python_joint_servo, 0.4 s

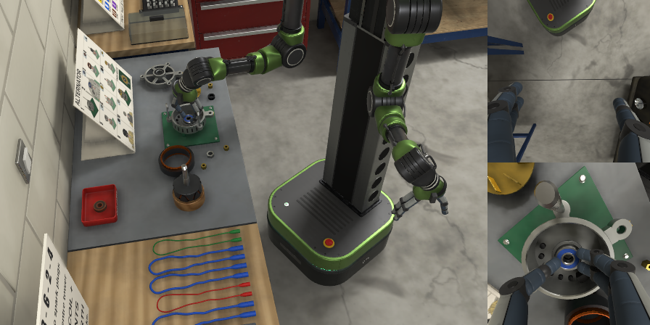R joints 11 -3 107 -30 -78 -131, 466 -346 63, 0 1 -100, -49 87 1, 22, tips 0 -20 145, 12 20 147, -12 19 147. L joints 51 -14 124 -42 -106 -101, 198 481 100, 0 0 -100, -81 59 0, 126, tips 0 75 145, 12 -74 147, -12 -74 147. Torso joints 676. Base. Camera 1175 893 1439, -40 -52 -76, -77 63 -3
right.servo_j([0.187, -0.061, 1.876, -0.518, -1.355, -2.278])
right.gripper.move(0.022)
right.move_thumb(0.000, -0.020, 0.145)
right.move_index(0.012, 0.020, 0.147)
right.move_middle(-0.012, 0.019, 0.147)
left.servo_j([0.898, -0.250, 2.162, -0.731, -1.857, -1.763])
left.gripper.move(0.126)
left.move_thumb(0.000, 0.075, 0.145)
left.move_index(0.012, -0.074, 0.147)
left.move_middle(-0.012, -0.074, 0.147)
torso.move(0.676)
base.move(0.000, 0.000, 0.000)

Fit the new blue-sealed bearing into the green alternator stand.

right.servo_j([0.184, -0.055, 1.867, -0.526, -1.364, -2.271])
right.gripper.move(0.043)
right.move_thumb(0.000, -0.032, 0.145)
right.move_index(0.012, 0.031, 0.146)
right.move_middle(-0.012, 0.031, 0.147)
left.servo_j([0.897, -0.249, 2.162, -0.731, -1.858, -1.763])
